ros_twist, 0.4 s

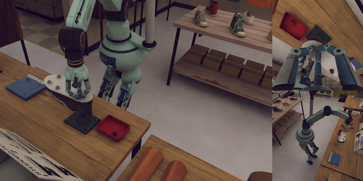R 522 302 974, -1 1 -100, 30 -95 -1, 12, tips 0 -14 146, 14 5 146, -10 8 146. Base. Camera 946 901 1561, -64 -47 -61, -63 77 6

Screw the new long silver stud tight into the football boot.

twist: {linear: {x: -0.004, y: -0.017, z: 0.076}, angular: {x: -0.01, y: 0.01, z: -0.17}}
gripper: {position: 0.023}
thumb: {thumb_x: 0.000, thumb_y: -0.015, thumb_z: 0.002}
index: {index_x: 0.012, index_y: 0.008, index_z: 0.002}
middle: {middle_x: -0.017, middle_y: 0.010, middle_z: 0.002}
cmd_vel: {linear: {x: 0.000, y: 0.000}, angular: {z: 0.000}}
